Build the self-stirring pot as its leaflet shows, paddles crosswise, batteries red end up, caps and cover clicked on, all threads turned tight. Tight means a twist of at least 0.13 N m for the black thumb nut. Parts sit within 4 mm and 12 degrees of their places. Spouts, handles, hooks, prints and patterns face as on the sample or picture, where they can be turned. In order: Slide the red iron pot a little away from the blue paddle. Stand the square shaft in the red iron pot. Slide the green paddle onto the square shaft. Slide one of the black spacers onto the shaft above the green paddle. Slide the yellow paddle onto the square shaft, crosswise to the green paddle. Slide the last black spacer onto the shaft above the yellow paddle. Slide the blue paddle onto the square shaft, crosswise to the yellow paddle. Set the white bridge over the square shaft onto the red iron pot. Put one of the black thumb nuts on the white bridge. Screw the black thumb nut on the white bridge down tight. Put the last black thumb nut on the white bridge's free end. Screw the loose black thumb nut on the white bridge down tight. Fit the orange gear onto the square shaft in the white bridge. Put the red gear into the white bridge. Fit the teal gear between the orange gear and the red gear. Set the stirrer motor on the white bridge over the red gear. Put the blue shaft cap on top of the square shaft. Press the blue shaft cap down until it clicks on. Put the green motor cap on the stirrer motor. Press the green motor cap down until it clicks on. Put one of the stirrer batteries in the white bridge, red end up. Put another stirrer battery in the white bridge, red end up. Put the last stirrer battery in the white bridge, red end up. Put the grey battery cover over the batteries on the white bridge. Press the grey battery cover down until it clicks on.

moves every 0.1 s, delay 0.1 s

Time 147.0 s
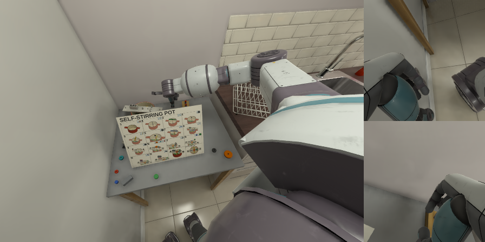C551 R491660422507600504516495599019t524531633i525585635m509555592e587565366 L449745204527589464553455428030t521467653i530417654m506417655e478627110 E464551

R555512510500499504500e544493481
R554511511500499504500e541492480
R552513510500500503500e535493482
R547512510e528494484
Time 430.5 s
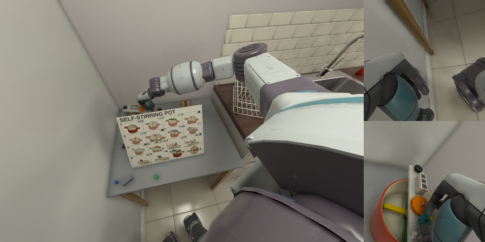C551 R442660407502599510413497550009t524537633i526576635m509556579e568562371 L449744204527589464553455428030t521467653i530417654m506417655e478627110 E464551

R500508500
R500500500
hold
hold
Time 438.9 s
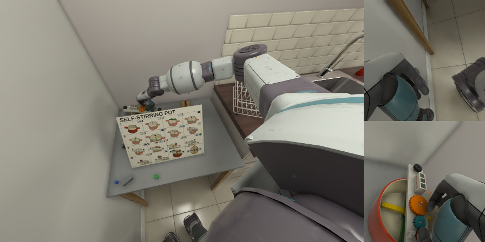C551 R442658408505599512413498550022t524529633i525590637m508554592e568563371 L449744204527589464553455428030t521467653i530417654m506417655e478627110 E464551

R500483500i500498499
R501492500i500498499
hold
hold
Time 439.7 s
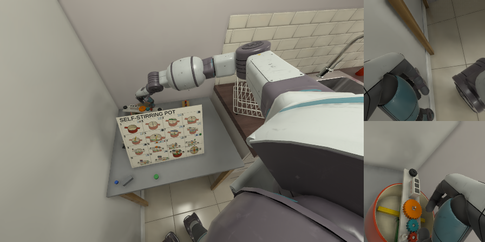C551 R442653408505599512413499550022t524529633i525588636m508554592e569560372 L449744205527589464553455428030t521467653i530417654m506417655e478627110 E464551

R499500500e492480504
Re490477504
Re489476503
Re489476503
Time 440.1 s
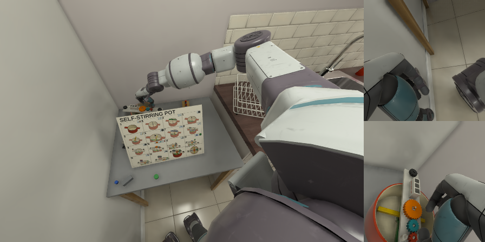C551 R442653409505599512413498550022t524529633i525588636m508554592e566553373 L449744205527589464553455428030t521467653i530417654m506417655e478627110 E464551

Re488477503
Re487477502
R500500500e489480501
Re493488501 L500500500
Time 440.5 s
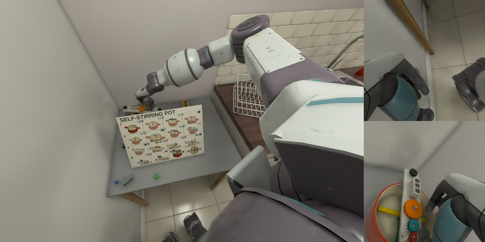C551 R442653409505599512413498550022t524529633i525588636m508554592e562544374 L449744205527589464553455428030t521467653i530417654m506417655e478627110 E464551

hold
hold
hold
hold
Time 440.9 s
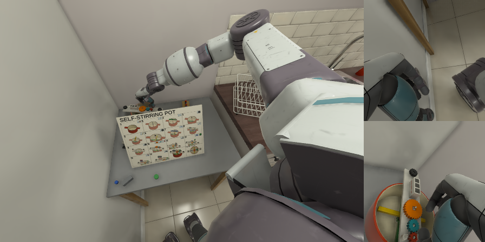C551 R442653408505599512413498550022t524529633i525588636m508554592e560540374 L449744204527589464553455428030t521467653i530417654m506417655e478627110 E464551

R500492499
R499482498
R495473492500498500500
R491475483499495500500e499482499
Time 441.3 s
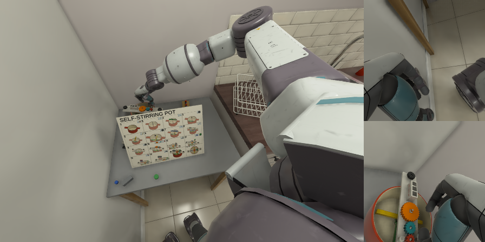C551 R442648408505599512413498549022t524529633i525588636m508554592e561539374 L449744204527589464553455428030t521467653i530417654m506417655e478627110 E464551

R486483477499489501500e497488499
R485496474498484501500e497500500
R486506475497482501500e494505501
R487507478497481501500e492504502
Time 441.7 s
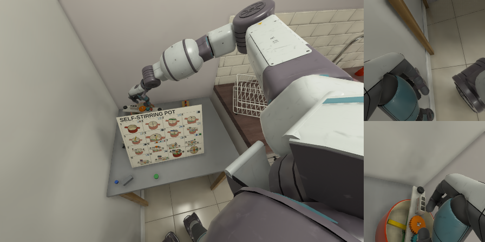C551 R436643399502599511406498534022t524529633i525588636m508554592e561535374 L449745205527589464553455428030t521467653i530417654m506417655e478627111 E464551

R487505480497481501500e492504501
R488506481497482501500
R488505482497482501500
R489507483497482500500
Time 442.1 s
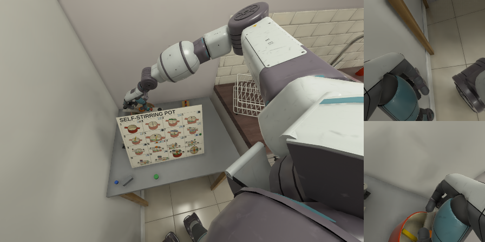C551 R431645390499600507400498508022t524529633i525588636m508554592e557536374 L449744205527589464553455428030t521467653i530417654m506417655e478627110 E464551

R490508484497481500500
R490507484497481500500
R491507484497481500500e494528500
R490507484498481500500
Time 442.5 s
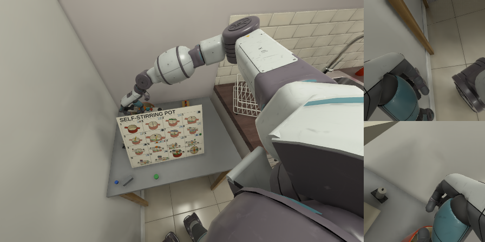C551 R426648383498600503402498481022t524529633i525588636m508554592e554544375 L449744204527589463553455428030t521467653i530417654m506417655e478627110 E464551

R489507484498482500500
R489506483497482500500
R489506483497481499500
R490507483498481499500e477517497
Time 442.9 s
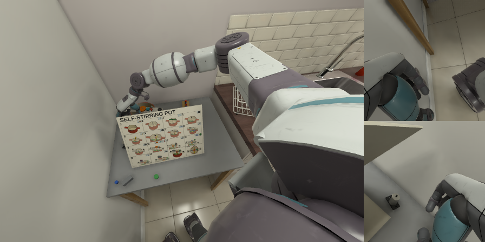C551 R422651376498600499410497456022t524529633i525588636m508554592e549555374 L449744204527589464553455428030t521467653i530417654m506417655e478627110 E464551

R489508483498482499500e474513497
R488508482498482499500e472513496
R487509481498482498500e469514495
R487508480498482498500e467512494
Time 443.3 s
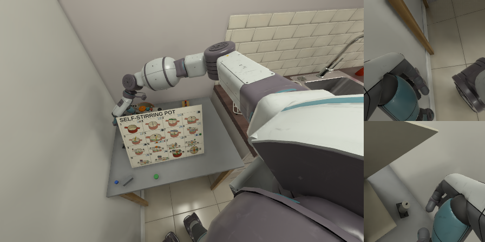C551 R417654368500600495425497434022t524529633i525588636m508554592e539561373 L449744204527589463553455428030t521467653i530417654m506417655e478627110 E464551

R486509478498482498500e465510493
R485511475498482498500e463511492
R483513473499485498500e464511491
R482513473500489498500e469510491
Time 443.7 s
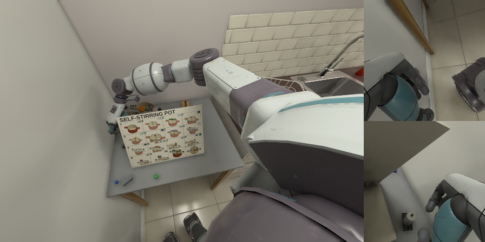C551 R412658359504600493444496417022t524529633i525588636m508554592e525566370 L449745204527589463553455428030t521467653i530417654m506417655e478627110 E464551

R487513479500494499500e478509492
R493514487e488508495
R498508495
hold
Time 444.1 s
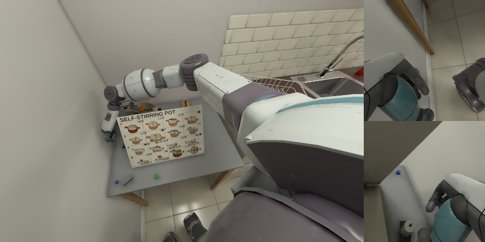C551 R407663351506600493451497413022t524529633i525588636m508554592e516570367 L449744205527589464553455428030t521467653i530417654m506417655e478627111 E464551

hold
hold
R501507499
R503515498
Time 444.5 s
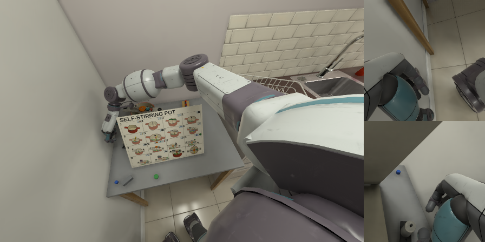C551 R407664351505600493451497413022t524529633i525588636m508554592e516570367 L449744205527589464553455428030t521467653i530417654m506417655e478627110 E464551

R506522497
R506525497500500499500
R505524498e497511496
R502520498
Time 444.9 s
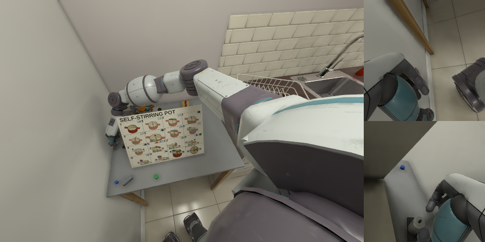C551 R409673350506600493451497413022t524529633i525588636m508554592e516575366 L449744204527589463553455428030t521467653i530417654m506417655e477627110 E464551

R501514499
R501511499
R501505500
hold
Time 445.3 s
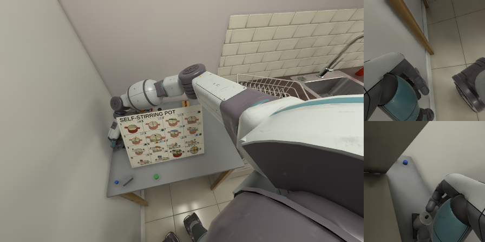C551 R409678349507600493451497413022t524529633i525588636m508554592e515579365 L449744204527589464553455428030t521467653i530417654m506417655e478627110 E464551

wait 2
Rt500503500i500496500
Rt500504500i501495500
Rt500504500i501495500
Ri501495500
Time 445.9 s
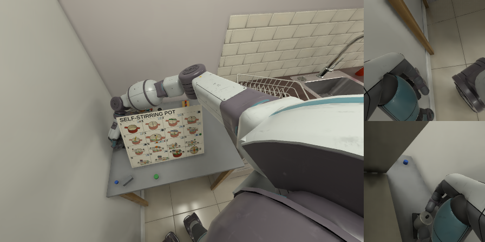C551 R410679349506600493451497413018t524531633i525585636m508554592e515579364 L449744204527589464553455428030t521467653i530417654m506417655e478627110 E464551

Rt500502500i500495500
Rt500502500i500495500
Rt500503500i501494500
Rt500500499i500498499
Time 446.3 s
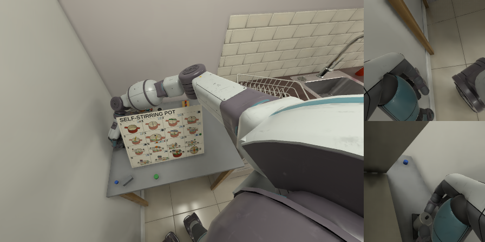C551 R410678349506600493451497413012t524534633i526579636m508554592e515579365 L449744204527589464553455428030t521467653i530417654m506417655e478627110 E464551

Rt501504498i501495497m501500497
Rt501508496i501492495m501500496
R500495500t501509497m500500496
R500486500t501510497i502491496m500500496
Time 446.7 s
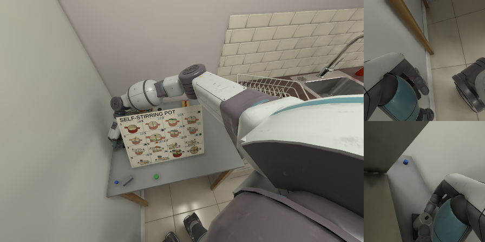C551 R410679349507600493451497413010t525535633i526577635m509554590e515579364 L449744204527589463553455428030t521467653i530417654m506417655e478627110 E464551

R500473500m500500496e505483507
R500461500m500500496e507476509
R500457500500503500500m500500496e512474510
R501462501500510500500e518477510
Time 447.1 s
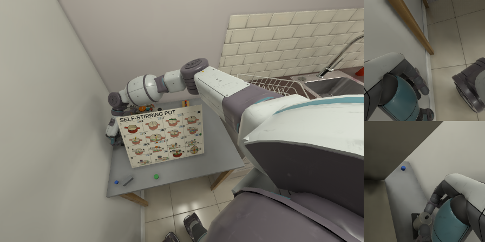C551 R410669349506600493451497413010t525536633i527577635m509555585e517573367 L449744204527589464553455428030t521467653i530417654m506417655e478627110 E464551

R503471503499515500500m500500496e524480510
R505476506499518500500e526482509
R506480508499519500500e527483508
R506482509499519500500m500501499e526482507
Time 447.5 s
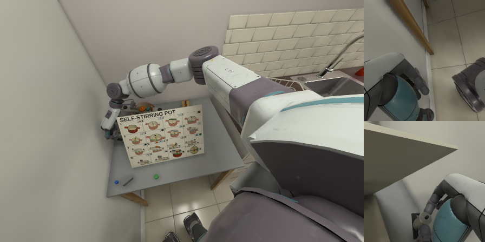C551 R410655351505600492435497424010t524536633i527577635m509555580e526564371 L449744204527589464553455428030t521467653i530417654m506417655e478627110 E464551

R507485510500519501500
R507487510500519501500
R508488510500519500500
R508490511500518500500e519479504
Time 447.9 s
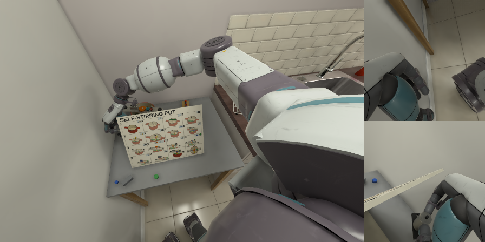C551 R413649354502600491417497444010t524536633i527577635m509556579e536556374 L449744204527589464553455428030t521467653i530417654m506417655e478627110 E464551

R508492511500518500500e517477503
R508493511500519500500e514475502
R508493512500519500500e511471501
R508494511500519500500
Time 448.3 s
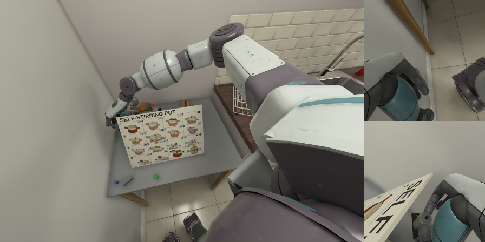C551 R416645359500600491405497469010t524536633i527577635m509556579e543547375 L449744204527589464553455428030t521467653i530417654m506417655e478627110 E464551

R508495511500519500500
R508494511500519500500e506474499
R508495511500518500500e509485499
R509497510500518500500e514497500
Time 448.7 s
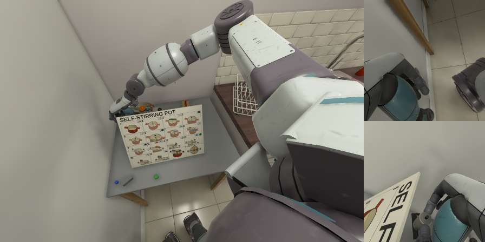C551 R419643364497600491400497496010t524536633i527577635m509556579e546535375 L449744205527589464553455428030t521467653i530417654m506417655e478627110 E464551

R509496510500519500500e518506500
R508497510500519500500e519513501
R507496511500519500500e518515500
R507498511500519499500e516517500
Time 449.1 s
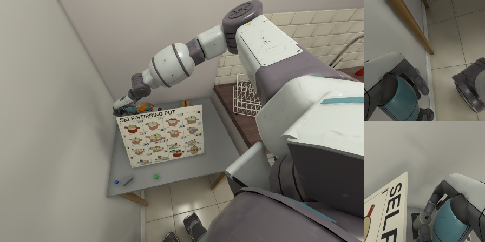C551 R423641368495600492402497522010t524536633i527577635m509556579e553536375 L449744205527589464553455428030t521467653i530417654m506417655e478627110 E464551

R507496512501520500500e515515499
R508499510501519500500
R508499510500519500500
R507497511500519500500
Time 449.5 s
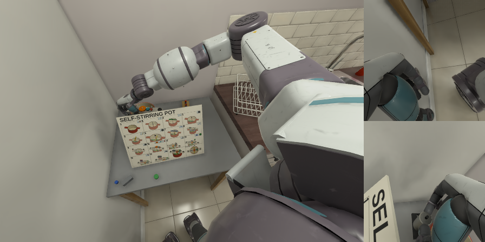C551 R426640373493600494412497548010t524536633i527577635m509556579e559542374 L449744204527589464553455428030t521467653i530417654m506417655e478627110 E464551

R507498511500519500500
R508498510501519500500e501506500
R508498510501519499500
R508498510500519499500
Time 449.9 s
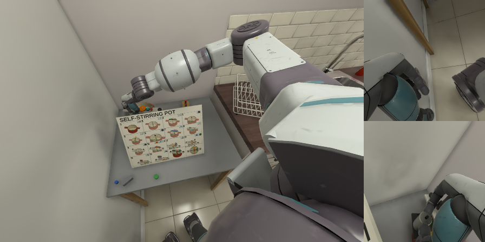C551 R429639377491599495429497570010t524536633i527577635m509556579e561546374 L449744204527589464553455428030t521467653i530417654m506417655e478627110 E464551

R507498510500519499500
R508498511500518500500
R507498511501518500500e494501500
R508498511500519499500e492500500
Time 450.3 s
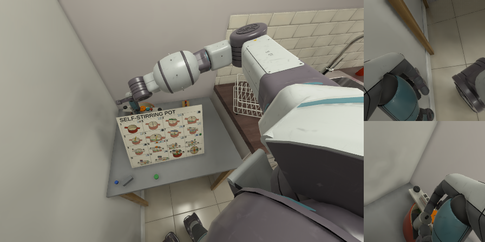C551 R433638381490600498450497587010t524536633i527577635m509556579e561548374 L449744204527589464553455428030t521467653i530417654m506417655e478627110 E464551

R508498510500519499500e490500501
R508499511500519499500
R508498511501519499500
R507496512501519499500
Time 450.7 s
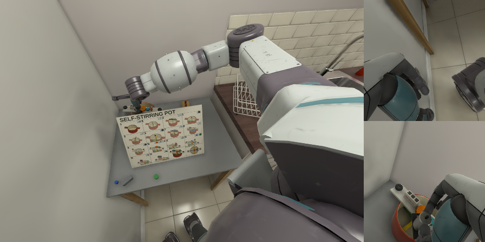C551 R436637386490600500475497597010t524536633i527577635m509556579e558549374 L449744204527589463553455428030t521467653i530417654m506417655e478627110 E464551

R508497512500518499500
R509498512500518499500e490500500
R509498513500519499500e489499500
R509498514500519499500e489500500
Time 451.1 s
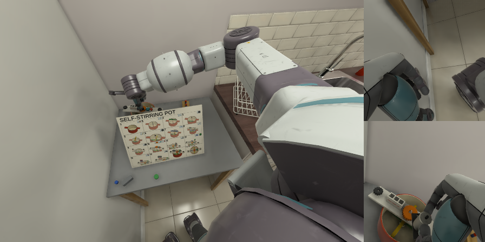C551 R440636392491600503502497600010t524536633i527577635m509556579e555550374 L449744204527589463553455428030t521467653i530417654m506417655e478627110 E464551

R510500515500519499500e490503500
R510499516500519500500e491503500
R511501517500519500500e491504500
R512505517500519499500e491506500
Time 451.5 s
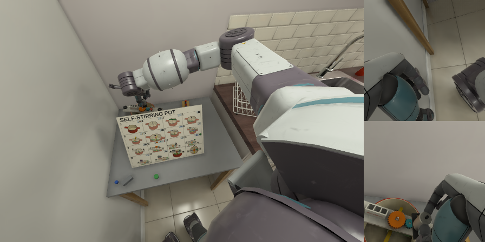C551 R444636398492600505529498596010t524536633i527577635m509556579e551551375 L449745205527589464553455428030t521467653i530417654m506417655e478627110 E464551

R511513516500516499500e491509500
R508523513501512499500e492513499
R505528508501507500500e493515498
R502525503e495513498
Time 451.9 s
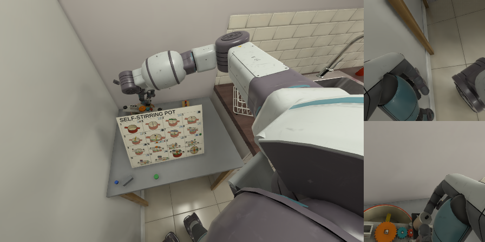C551 R449641404494600507550497586010t524536633i527577635m509556579e548554374 L449744204527589463553455428030t521467653i530417654m506417655e478627110 E464551

R500515501500500500500e497507499
R500509499
R500502499
hold
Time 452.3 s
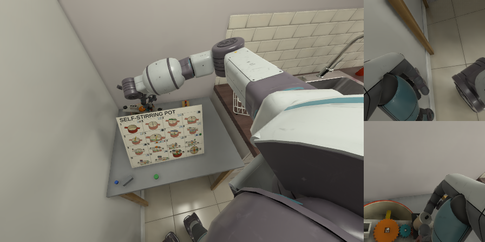C551 R449649405494600507552497585010t524536633i527577635m509556579e546558374 L449744204527589463553455428030t521467653i530417654m506417655e478627110 E464551

hold
R501501500
R501503500500501500500
R500504500500501501500
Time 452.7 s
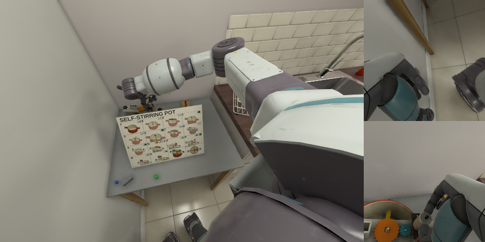C551 R449649405494600507552497585010t524536633i527577635m509556579e546558374 L449744204527589464553455428030t521467653i530417654m506417655e478627110 E464551

R500505499500501501500
R500505499
R500505500
R500505500t502509496i501491497
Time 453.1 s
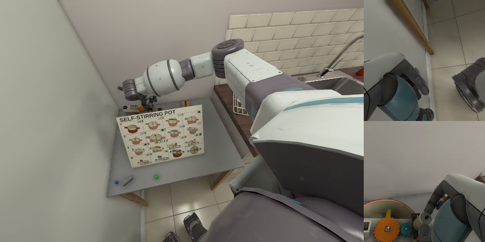C551 R449651405493600507554498584010t524536633i527577635m509556579e546560374 L449744204527589464553455428030t521467653i530417654m506417655e478627110 E464551

R500505500
R501506500
R500505500
R500503500500501501500
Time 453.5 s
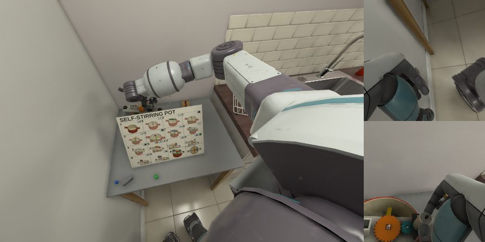C551 R449653405493600507553498584010t525536633i526577635m509556579e546561373 L449744204527589463553455428030t521467653i530417654m506417655e478627110 E464551

hold
R500501500
hold
hold
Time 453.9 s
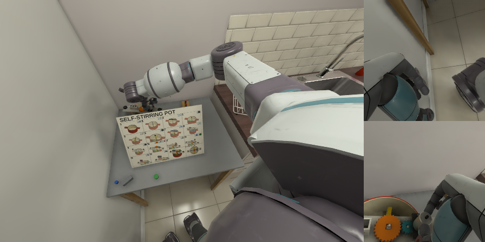C551 R449653405493599507554498584010t525536633i526577635m509556579e546562373 L449744204527589464553455428030t521467653i530417654m506417655e478627110 E464551

Rt501505498i501495498
R500500500t501500500i500499500
Rt500499500i500501500
R500500501t500499500
Rt500499500i500501500
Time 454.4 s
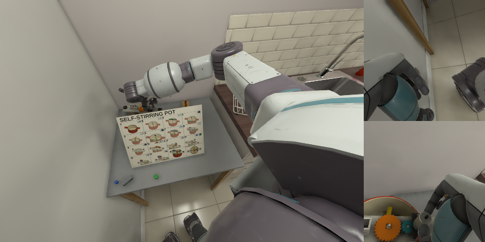C551 R449653405493599507554498584012t525535633i526579636m509556579e546562373 L449744204527589464553455428030t521467653i530417654m506417655e478627110 E464551

Rt500499500
Rt500494501i499505500m500500501
R500499500t500493502i499508500m500499506
R500492500t499495500i499505500m500500507
R500483500t499500499m500500507e502489501
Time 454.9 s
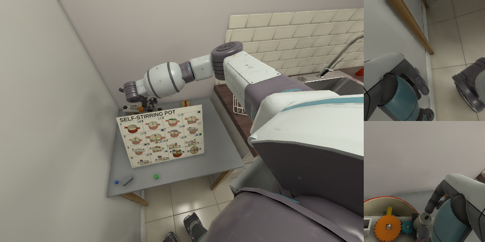C551 R449653405493599507554498584020t525529634i526584636m509555581e546561373 L449744204527589464553455428030t521467653i530417654m506417655e478627110 E464551

R500471500t499503499m500500507e503483502
R500462499m500499506e505480502
R500454499e506478503
R499448497500499499500m500500502e506476502
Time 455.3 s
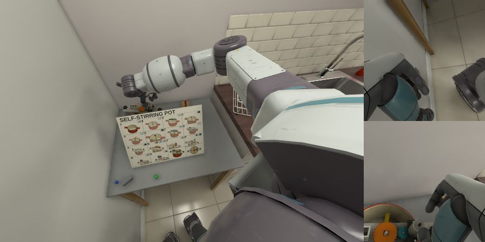C551 R449643405492599507554498584020t524530633i525586636m509554591e548556374 L449745205527589464553455428030t521467653i530417654m506417655e478627110 E464551

R498448488499498499500e505476502
R495451477499497500500e503478501
R493462465500494500500e500483501
R490471456500491499500e496487500
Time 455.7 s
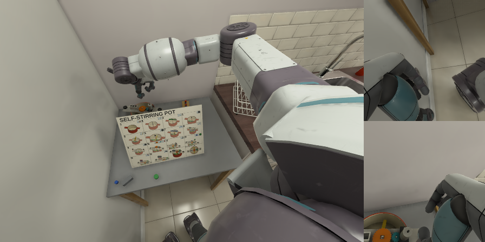C551 R448622400492599507552498585019t524531633i525586636m509554592e550546375 L449744204527589463553455428030t521467653i530417654m506417655e478627110 E464551

R489480449500489499500e493491500
R488485447500489500500e490493500
R489491446500488500500e489495500
R489492446499486500500e487496500
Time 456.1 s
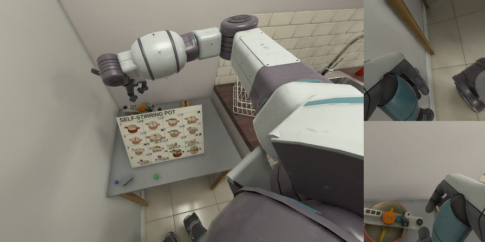C551 R444612381491599507540497592019t524531633i525586636m509554592e548542375 L449744205527589464553455428030t521467653i530417654m506417655e478627110 E464551

R489492445499485500500e485496500
R489493445499485500500e482497499
R489492446500485500500e480492498
R488491445500484500500e476477497
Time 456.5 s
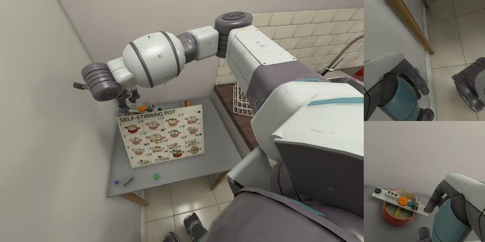C551 R439608358490599505520497598019t524531633i525586636m509554592e542540375 L449744204527589463553455428030t521467653i530417654m506417655e478627110 E464551

R488493445499483500500e474477496
R489495446499483500500e473486496
R488504447499483500500e471499496
R487513450499484500500e469507495
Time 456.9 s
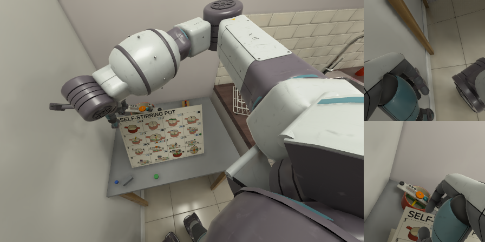C551 R434605335489599503497497600019t524531633i525586636m509554592e531532374 L449745205527589464553455428030t521467653i530417654m506417655e478627111 E464551

R487526456499484500500e471515495
R487537463499484501500e475521495
R489546470499485501500e480528496
R490548476500486501500e484528496
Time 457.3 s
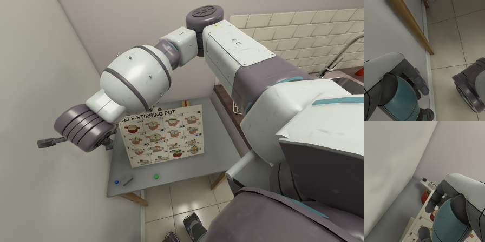C551 R429615316489599500474497596019t524531633i525586636m509554592e519538371 L449744204527589463553455428030t521467653i530417654m506417655e478627110 E464551

R490551480500486501500e489533496
R490553482499487501500e494541496
R490554483499488501500e494541495
R490554484499489501500e491536493
